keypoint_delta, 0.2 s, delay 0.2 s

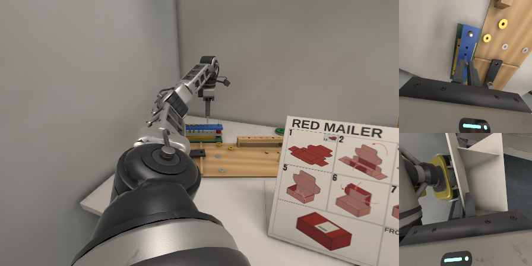R 225 231 -140, -54 81 20, 83 49 25, 3. L 39 255 662, 1 100 0, 0 0 -100, 10. Base. Head 74 29. Camera 405, 0 48 88, 100 0 0

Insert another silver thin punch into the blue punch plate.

R501499500502502501494498499 L501513502498499509498499489 B500500500
